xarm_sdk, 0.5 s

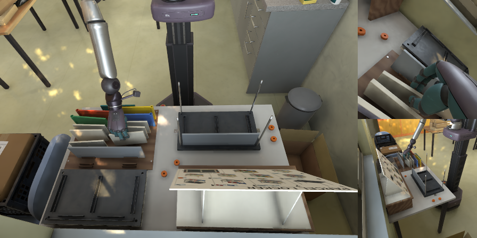R 567 -237 102, 0 1 -100, 99 10 0, 14, tips 15 32 124, 24 61 126, 6 61 126, -10 41 66, -21 39 60. Base. Camera 1058 71 917, -57 -6 -82, -3 100 -6
arm.set_servo_cartesian([566.6, -236.9, 102.1, -179.9, -0.4, 95.9])
arm.set_gripper_position(123)
arm.move_thumb(15.1, 32.1, 124.0)
arm.move_index(23.9, 60.8, 125.8)
arm.move_middle(6.3, 61.2, 125.5)
arm.move_ring(-9.8, 40.6, 66.5)
arm.move_little(-21.5, 38.8, 59.9)
base.move(0.0, 0.0, 0.0)

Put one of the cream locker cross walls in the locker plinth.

arm.set_servo_cartesian([566.5, -236.7, 102.1, -179.9, -0.4, 95.9])
arm.set_gripper_position(0)
arm.move_thumb(15.1, 38.4, 124.0)
arm.move_index(23.8, 53.2, 125.4)
arm.move_middle(6.4, 52.9, 125.3)
arm.move_ring(-9.9, 40.6, 65.9)
arm.move_little(-21.0, 38.8, 59.5)
